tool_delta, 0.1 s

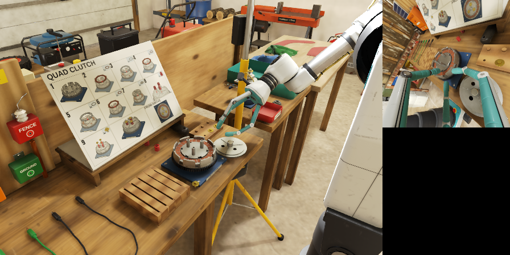R 105 496 762, -71 56 -43, 40 82 42, 36, tips 0 -25 199, 21 12 199, -21 12 200. Base. Camera 591, 0 54 84, 100 0 0

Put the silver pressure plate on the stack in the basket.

R501516486465492482499t500499500i499500500m500500500 B500500500
